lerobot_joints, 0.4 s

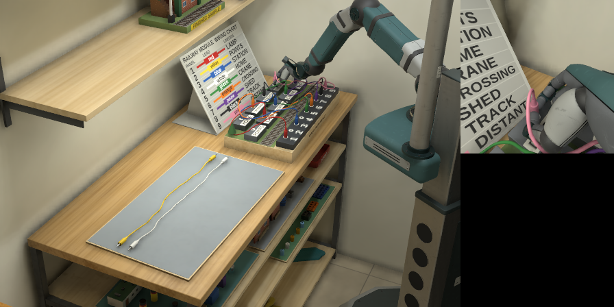R joints 1 63 83 -21 55, 796 26 892, 47 49 -74, 75 -66 4, 2, tips 18 34 107, 19 56 108, 6 45 63. Torso joints 697. Base. Camera -1200 1540 2102, 71 -47 -52, -55 -84 0
{"j1.pos": 0.8, "j2.pos": 62.6, "j3.pos": 83.2, "j4.pos": -21.2, "j5.pos": 54.8, "grip.pos": 2, "thumb_x.pos": 18.1, "thumb_y.pos": 33.7, "thumb_z.pos": 107.0, "index_x.pos": 18.6, "index_y.pos": 55.6, "index_z.pos": 108.2, "middle_x.pos": 6.4, "middle_y.pos": 44.9, "middle_z.pos": 62.6, "t1.pos": 697.3, "forward.pos": 0.0, "left.pos": 0.0, "turn_left.pos": 0.0}

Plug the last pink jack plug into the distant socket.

{"j1.pos": 0.7, "j2.pos": 63.5, "j3.pos": 83.4, "j4.pos": -21.7, "j5.pos": 54.9, "grip.pos": 0, "thumb_x.pos": 20.0, "thumb_y.pos": 53.9, "thumb_z.pos": 94.5, "index_x.pos": 22.8, "index_y.pos": 37.0, "index_z.pos": 94.9, "middle_x.pos": 6.4, "middle_y.pos": 44.9, "middle_z.pos": 62.5, "t1.pos": 696.7, "forward.pos": 0.0, "left.pos": 0.0, "turn_left.pos": 0.0}
